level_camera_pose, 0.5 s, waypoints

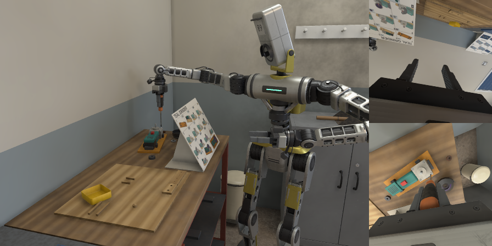R -151 369 1747, -1 100 0, 40 0 92, 29. L 266 368 1105, -99 0 16, -16 0 -99, 60. Base. Camera 584, 0 27 96, 100 1 0
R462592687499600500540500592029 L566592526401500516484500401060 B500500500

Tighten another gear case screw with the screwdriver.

R462592687500600499431501573019
